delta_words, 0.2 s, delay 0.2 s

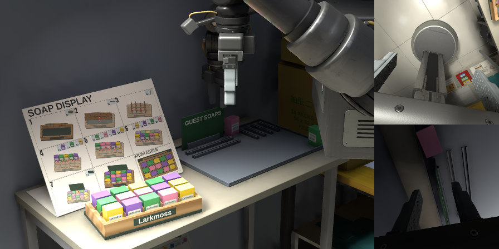R 88 684 1951, 0 100 0, 63 0 -77, 44. L 82 393 1201, 0 100 0, 11 0 99, 110. Base. Camera 821, -1 36 93, 100 2 0

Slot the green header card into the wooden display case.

R down 25 close 9 B500500500
